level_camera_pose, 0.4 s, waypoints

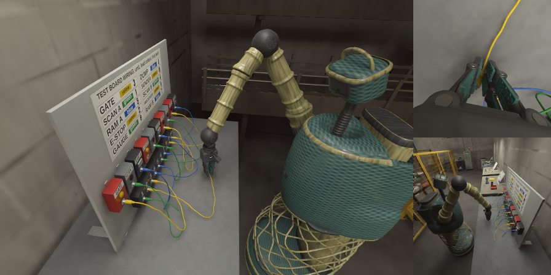R 29 795 794, 1 100 -4, -92 0 -39, 12. Base. Camera 831, 1 58 81, 100 -2 0
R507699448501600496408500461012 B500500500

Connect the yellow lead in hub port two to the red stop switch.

R489673434504600497436500423000
